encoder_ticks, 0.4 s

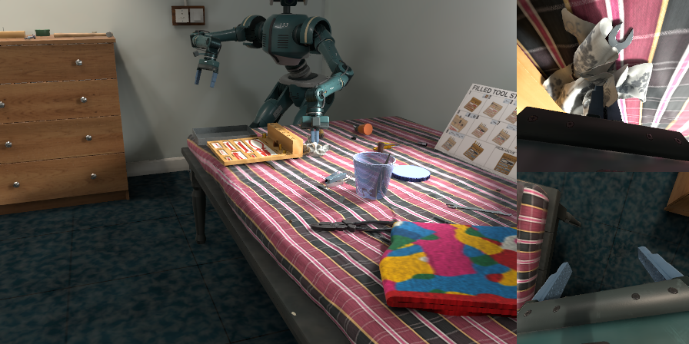R joints 76 53 -83 122 -117 84 -111, 443 -195 178, 34 0 -94, 0 -100 0, 110. L joints 35 51 -29 58 43 -65 -141, 528 580 21, 28 26 -92, -70 72 -1, 2. Torso joints 201. Base. Camera 2015 1656 575, -69 -64 -34, -68 73 0
2918,2655,1104,3442,714,3005,790,110,2442,2625,1720,2705,2539,1307,443,2,201,0,0,2048

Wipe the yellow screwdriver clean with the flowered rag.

2918,2654,1103,3441,714,3006,790,110,2297,2698,1743,2924,2548,1277,580,0,201,0,0,2048
